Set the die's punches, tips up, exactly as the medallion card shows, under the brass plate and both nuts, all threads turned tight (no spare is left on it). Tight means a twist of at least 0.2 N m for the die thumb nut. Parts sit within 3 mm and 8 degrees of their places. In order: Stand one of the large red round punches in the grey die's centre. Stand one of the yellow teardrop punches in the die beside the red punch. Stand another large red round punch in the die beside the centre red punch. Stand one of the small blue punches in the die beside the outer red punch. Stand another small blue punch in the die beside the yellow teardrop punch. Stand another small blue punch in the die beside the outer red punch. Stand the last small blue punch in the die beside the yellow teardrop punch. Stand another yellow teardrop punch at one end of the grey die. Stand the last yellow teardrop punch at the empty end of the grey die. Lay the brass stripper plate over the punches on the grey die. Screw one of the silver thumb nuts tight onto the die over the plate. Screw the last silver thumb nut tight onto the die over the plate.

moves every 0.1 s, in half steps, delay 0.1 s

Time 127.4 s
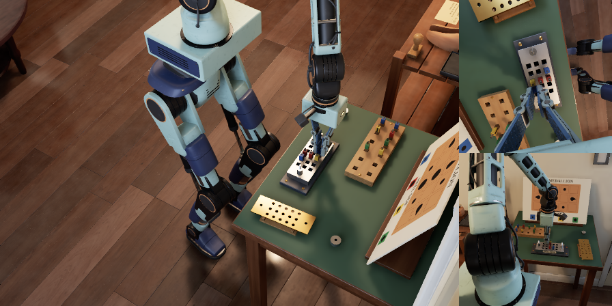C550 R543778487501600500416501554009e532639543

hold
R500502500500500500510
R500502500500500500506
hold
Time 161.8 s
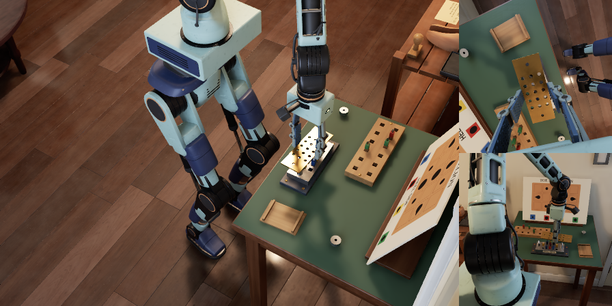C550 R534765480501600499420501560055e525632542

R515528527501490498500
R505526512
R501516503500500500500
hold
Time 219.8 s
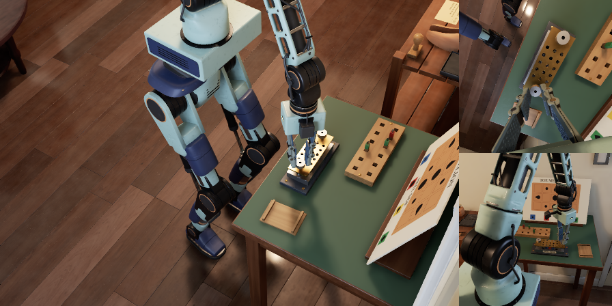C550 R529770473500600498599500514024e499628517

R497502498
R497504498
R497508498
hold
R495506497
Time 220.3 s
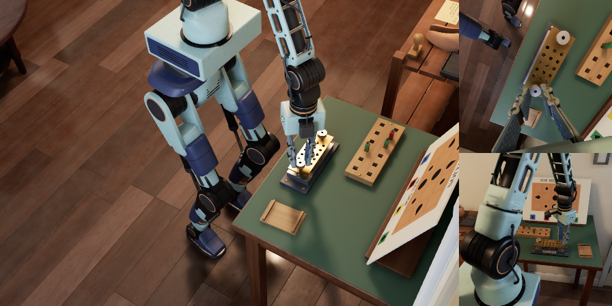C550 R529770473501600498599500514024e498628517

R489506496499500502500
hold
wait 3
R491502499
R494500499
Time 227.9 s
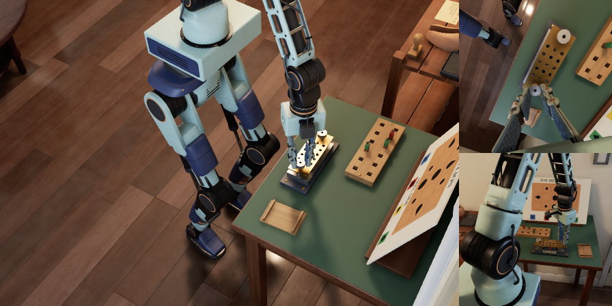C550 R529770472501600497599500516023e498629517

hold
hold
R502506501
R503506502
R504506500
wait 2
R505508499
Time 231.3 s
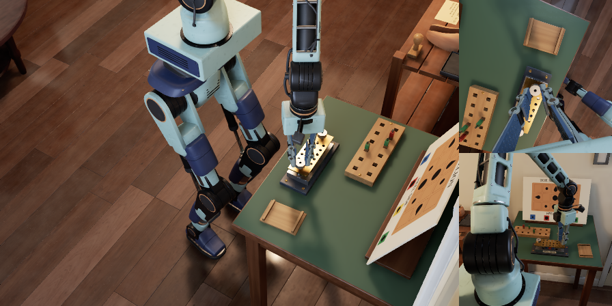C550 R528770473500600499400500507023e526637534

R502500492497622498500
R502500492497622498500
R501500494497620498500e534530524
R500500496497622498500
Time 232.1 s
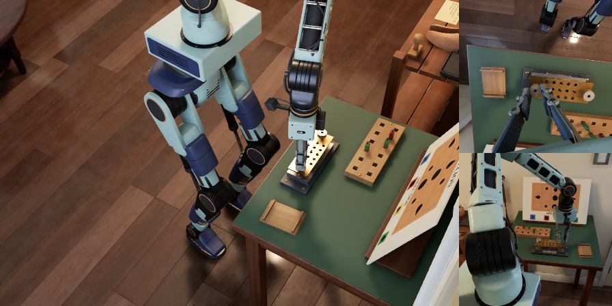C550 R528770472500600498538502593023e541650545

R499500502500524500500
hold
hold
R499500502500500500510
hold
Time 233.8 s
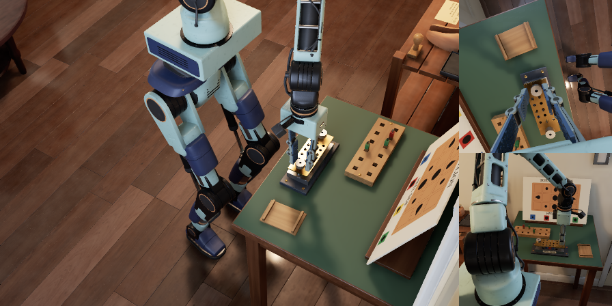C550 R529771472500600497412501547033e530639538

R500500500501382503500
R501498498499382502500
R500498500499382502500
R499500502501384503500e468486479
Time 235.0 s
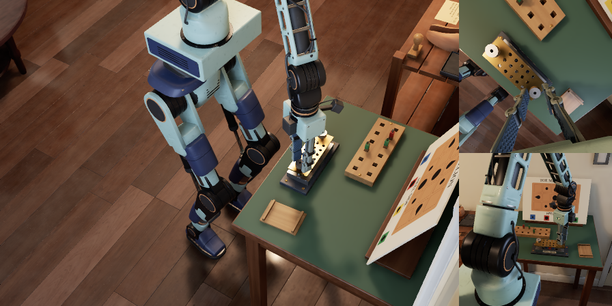C550 R529771473500600498558498418033e508630522

R500500500500384504500
R500500500501382503500
R500500500501410503486
R500500500500456500500
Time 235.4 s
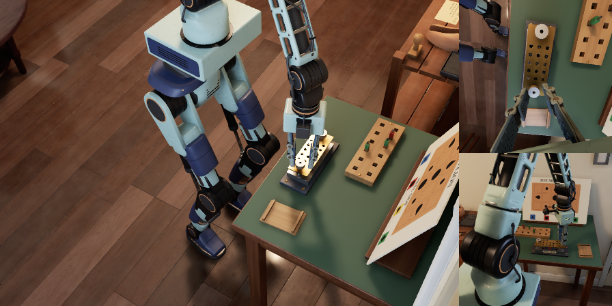C550 R529771473500600498600500492033e501629518

R500502500500488500500
hold
hold
R507500500501502498492
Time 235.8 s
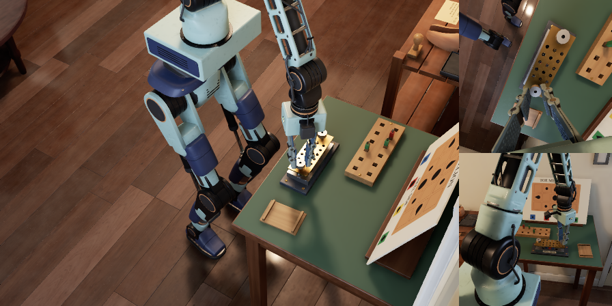C550 R529771473499600498599501513025e499629517

R507500500499530497500
R506500501499576497500
R507500500499610495500e533502523
R507500500499622495500
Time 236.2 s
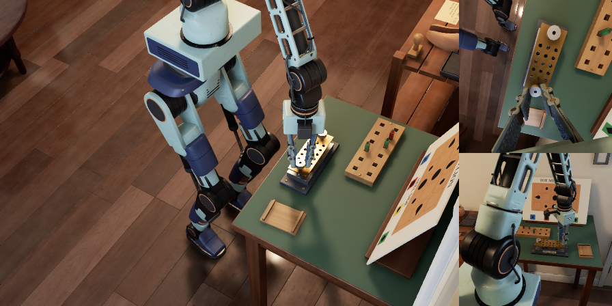C550 R529771473499600498599501488024e501629518

R507500500499622495500
R507500500499622495500
R507500500498622496500
R507500500499624497500e540508527
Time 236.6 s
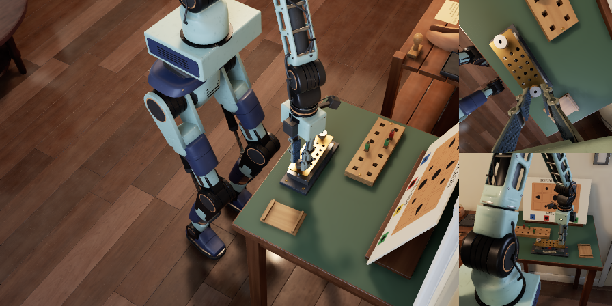C550 R528771473500600498554499416024e508630522

R507500500499626495500
R507500500498622496500
R505500499499622497500e541514526
R505500499499622497500
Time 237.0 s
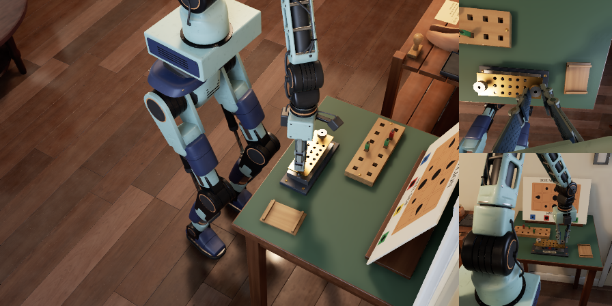C550 R528771473500600498467498406024e515632528

R505500499499624497500
R505500499500622496500e538518526
R505500499499622495500
R505500499498622496500
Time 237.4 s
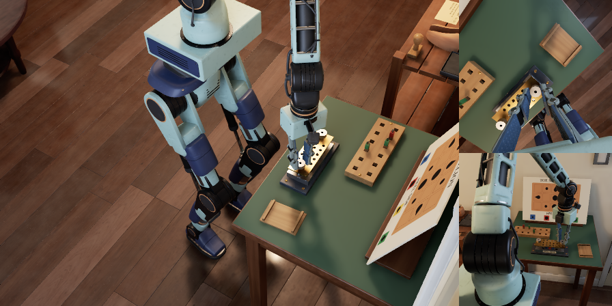C550 R528771472499600499406499467024e524635533

R505500499499624497500
R505500499500624496500e540528527
R505500499499624497500
R505500499499622497500
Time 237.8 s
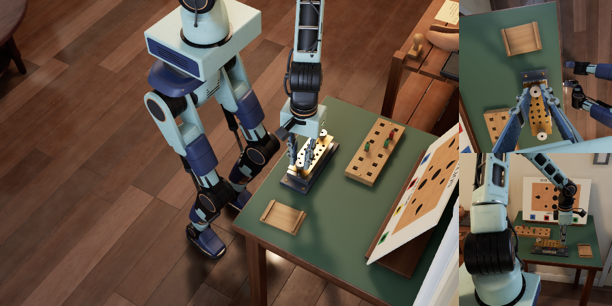C550 R528771472500600499415500553024e531641538

R505500499498622496500
R505500499499622497500e533532526
R505500499499624497500
R505500499498622499500
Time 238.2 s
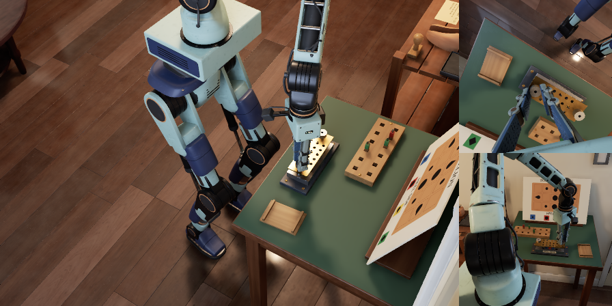C550 R528771472500600499488501599024e538647542

R505500499499596497500
R505500499499548497500e515516511
R505500499498514499500
hold
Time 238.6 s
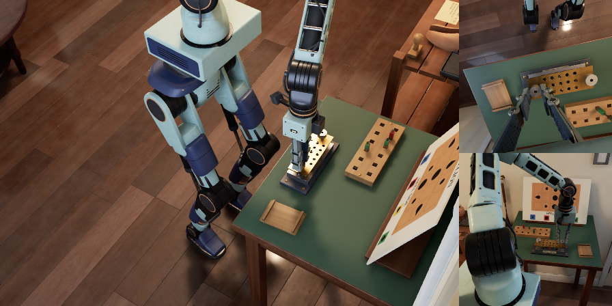C550 R528771472500600498550502586024e543652546

hold
R500500500500500500500
hold
hold
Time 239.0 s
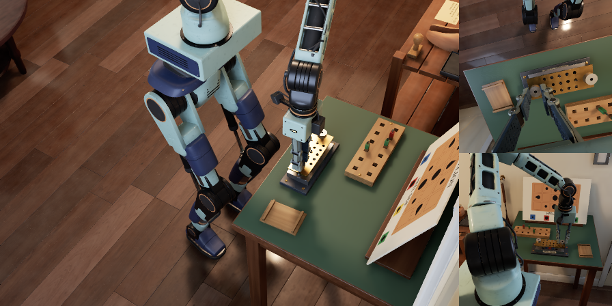C550 R528771472500600498551502586024e543653546

hold
R500500500500500500510
R500500500500500500509
hold
hold
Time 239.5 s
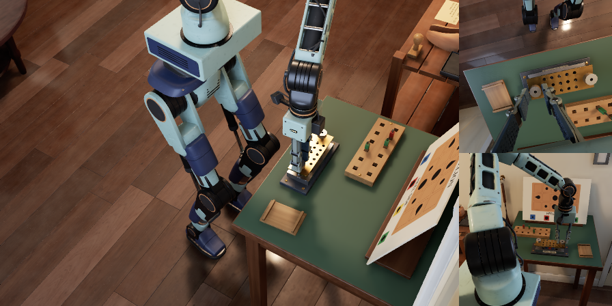C550 R528771472500600498551502586033e543653546

R501500498498482499500
R503500499498438499500
R504498500499398502500
R504498500499384502500e476470486
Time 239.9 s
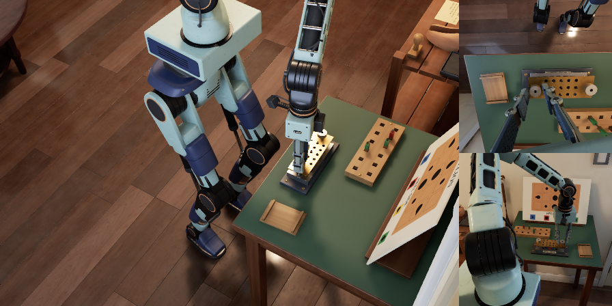C550 R528771472500600498522502598033e542651545

R503500499499382502500
R500500500499380502500
R498498499499380502500
R500498500501380503500e469474478
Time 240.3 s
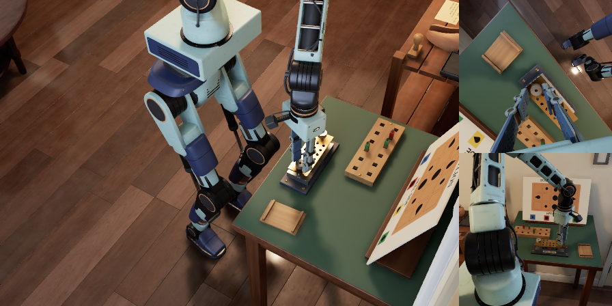C550 R529771472500600497438502578033e535644541

R500500500501380503500
R500500500499380502500
R500500500499382502500
R500500500499380502500e468480479
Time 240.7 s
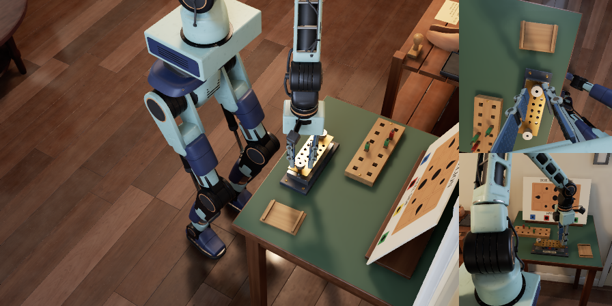C550 R529771472500600498400500500033e528637536

R500500500499380502500
R499500502501382503500
R500500500501382503500
R503500499499382502500
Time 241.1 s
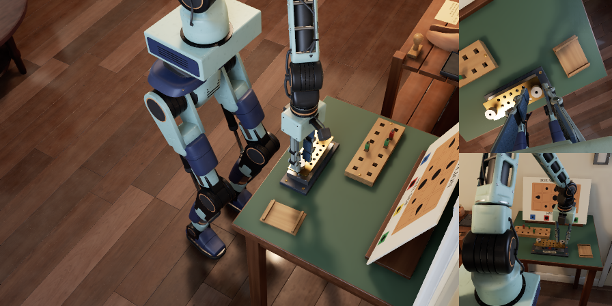C550 R529771472500600498446498416033e518632529

R502498501499380502500
R499500502500382504500
R500500500500380504500e472494481
R500500500501380503500
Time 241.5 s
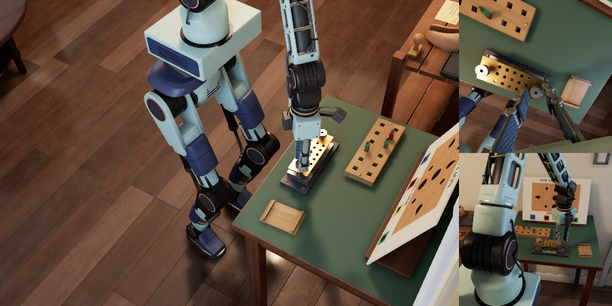C550 R529771473500600498522498402033e512630525

R500500500501382503500
R498500499501382503500
R500500500501380503500e468496479
R500500500501382503500
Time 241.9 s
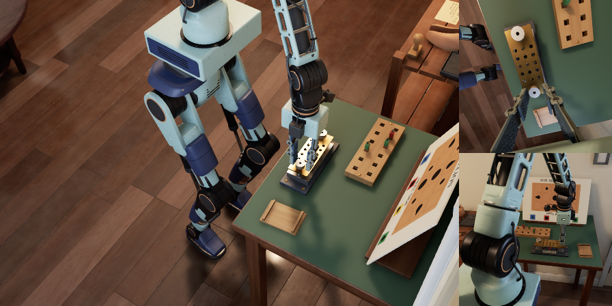C550 R529771473500600498590499456033e505629520

R500500500501400503486
R500500500500446500500
hold
hold
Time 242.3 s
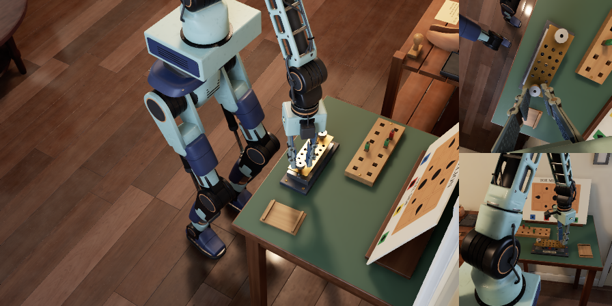C550 R529771473500600498599501512025e500629517

hold
hold
R506500501501520498491
R506500501499564497500
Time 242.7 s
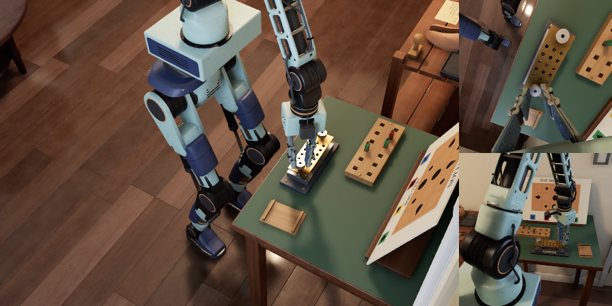C550 R529771473500600498599501511025e499629517

R506500501499604497500e534502522
R506500501500620496500
R506500501499622495500
R506500501499624495500e536504525
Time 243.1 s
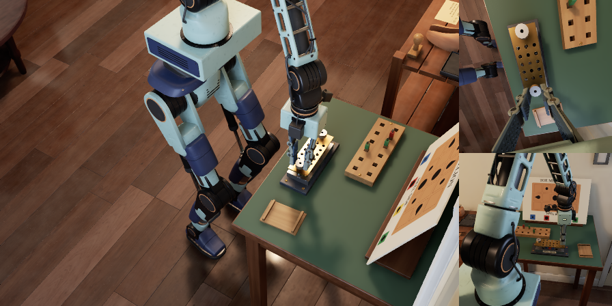C550 R528771473499600498581500441025e505629520

R506500501499622495500
R507500500498624496500
R507500500499624497500
R507500500498622496500e540512527
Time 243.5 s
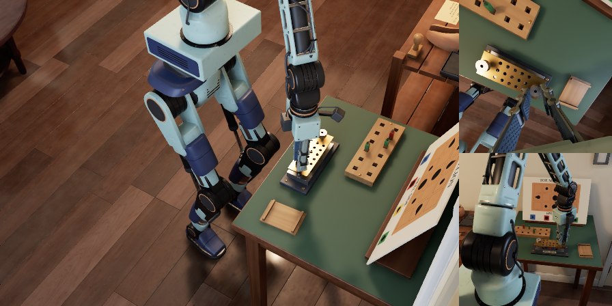C550 R528771473499600498494498400024e514631526

R507500500498622496500
R507500500499622497500
R507500500500622496500
R505500499499622495500e540520527
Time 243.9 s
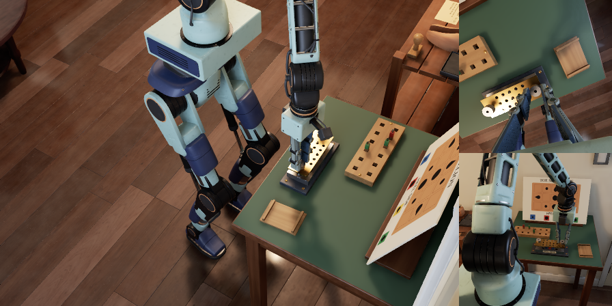C550 R528771473499600498425498434024e520633530

R505500499499622497500
R505500499499624497500
R505500499499624497500
R505500499499622497500
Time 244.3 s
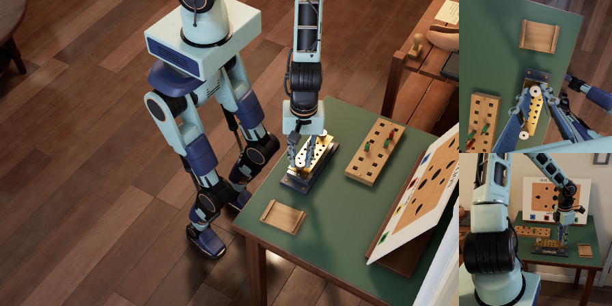C550 R528771472499600498402499518024e528638536

R505500499498620496500e536530525
R504500498498622496500
R504502498498622496500
R504502498499620497500e531532522
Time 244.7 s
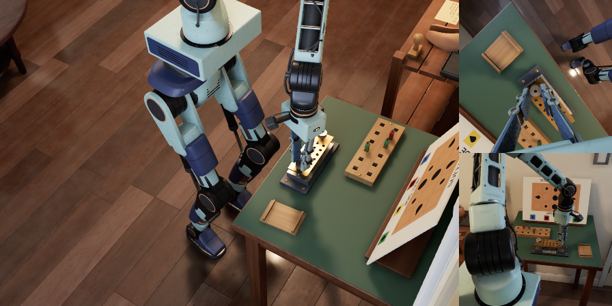C550 R528771472499600498453501588024e536644541

R503502499499620497500
R503502499499622497500
R503500499499602497500e526532519
R504500500500556500500
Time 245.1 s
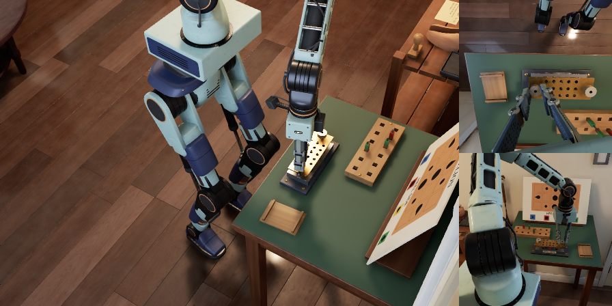C550 R528771472500600498538502593024e541650544

R504500500500518500500
hold
hold
R504500500500498500510
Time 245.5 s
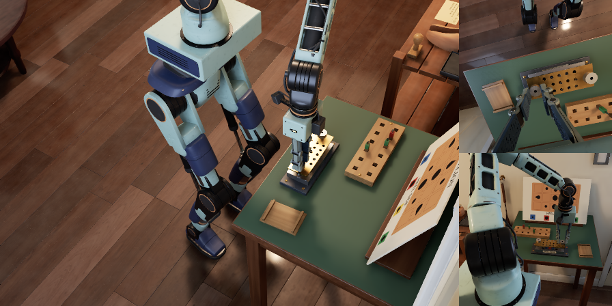C550 R528771472500600498552502585024e544653546

R504500500500498500508
hold
R500500500498500499500
R498500499498482499500
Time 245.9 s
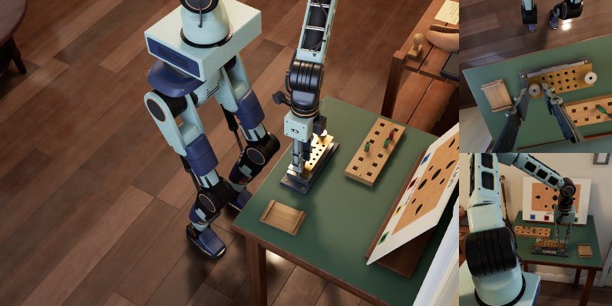C550 R529771472500600498551502586033e544654546

R500500500500436500500
R500500500499398502500
R498500499499382502500e474468481
R500500500499380502500
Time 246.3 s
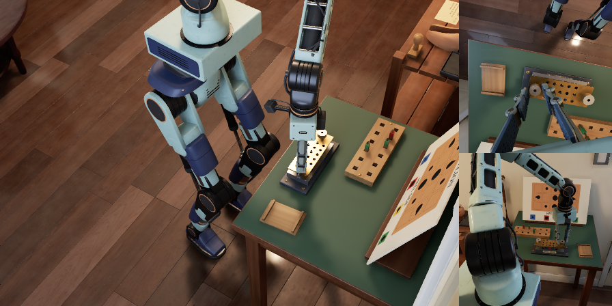C550 R528771472500600497500503600033e541649544

R501500498499380502500
R500500500499380502500
R500500500501380503500e468474479
R500500500501380503500
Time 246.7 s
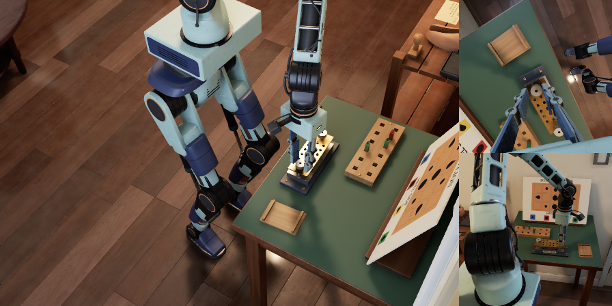C550 R528771472500600498416501554033e532641538

R500498500499380502500
R498498499499380502500e466474478
R500500500499382502500
R502502501501382503500
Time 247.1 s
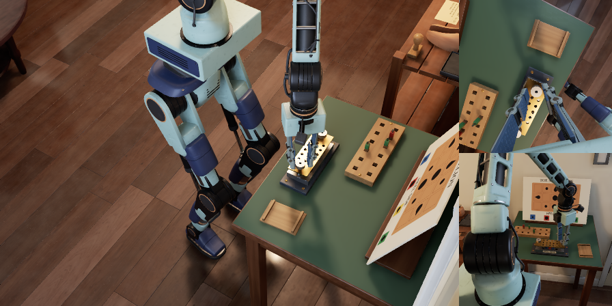C550 R528771472500600498403500478033e526637535

R499500502501382503500
R500498500499380502500
R500498500499382502500e467486481
R500500500499382502500
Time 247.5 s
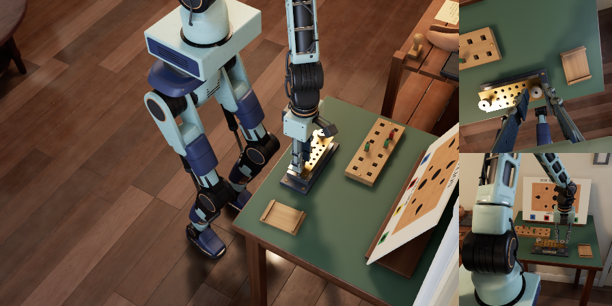C550 R529771472500600498456498410033e518632529

R500502500501380503500
R500500500501380503500
R500500500499380502500
R499500502498382503500
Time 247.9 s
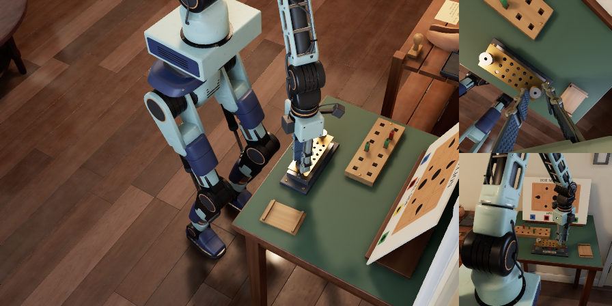C550 R529771473500600498543498410033e511630524

R500500500500382504500e473496482
R501500498501382503500
R500500500501380503500
R500500500501398503487
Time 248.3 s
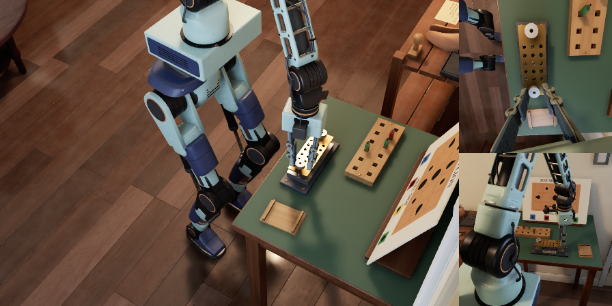C550 R529771473500600498597500477033e504629519

R502500501500446500500
R500500500500486500500
hold
hold
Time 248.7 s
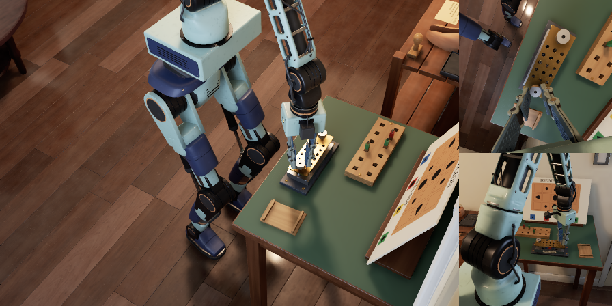C550 R529771473500600498599501513025e500629517

hold
R504500500499520497490
R504500500499566497500e523500516
R504500500500604496500
R504500500500620496500
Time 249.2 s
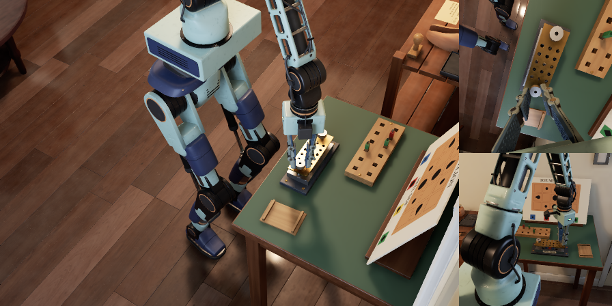C550 R529771473499600498600500492025e502629518

R504500500499624495500
R504500500498624496500e538504526
R504500500498622496500
R504500500499622495500
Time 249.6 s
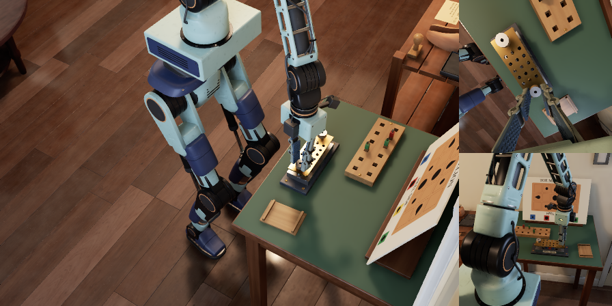C550 R528771473499600498548499412025e511630524

R504500500499622495500e537510528
R504500500499624497500
R504500500499624497500
R504500500499622497500
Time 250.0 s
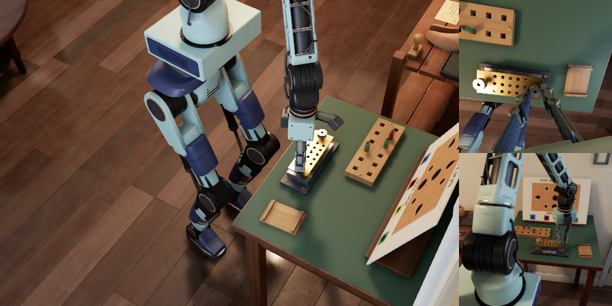C550 R528771472500600498461498408025e518633529

R504500500499622497500
R504500500499624497500e541522528
R504500500500624496500
R504500500500622496500
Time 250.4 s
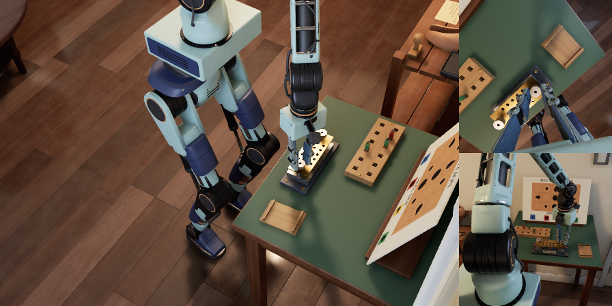C550 R528771472499600498407498462025e524636533

R504500500500622496500e539526525
R504500500500622496500
R504500500499622497500
R504500500499620497500
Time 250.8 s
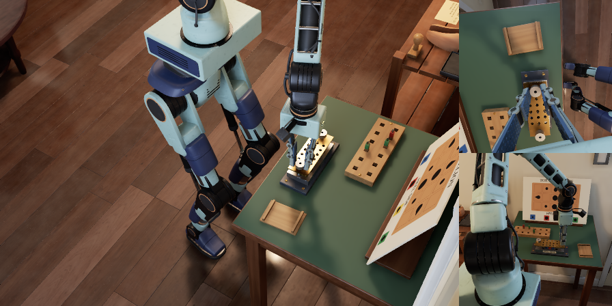C550 R528771472499600498413500550025e533641538

R504500500499622497500e533532523
R504500500498622496500
R504500500498620496500e530532524
R504500500499622497500
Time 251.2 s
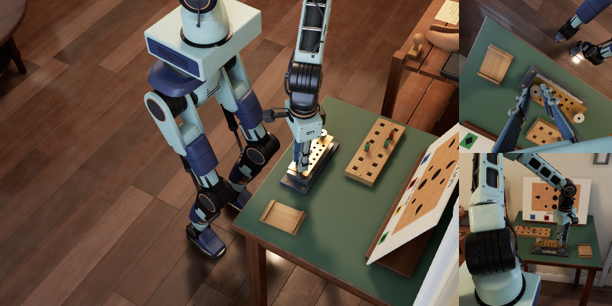C550 R528771472499600498484501599025e539648543

R504500500499604497500
R504500500499556497500
hold
hold
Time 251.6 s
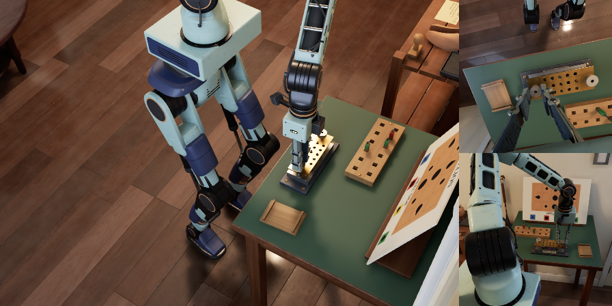C550 R528771472500600498550502586025e543653546

R500500500500500500500
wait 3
R500500500500500500510
R500500500500500500508
hold
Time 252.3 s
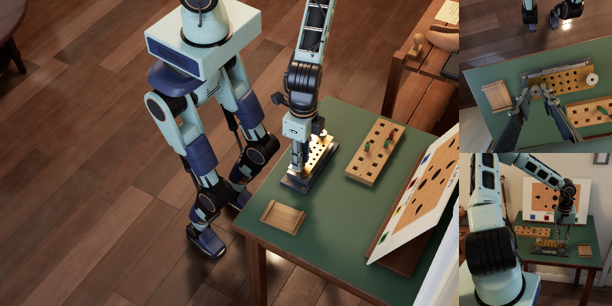C550 R528771472500600498551502586025e543653546

hold
hold
R503500499500470500500
R503500499500422500500
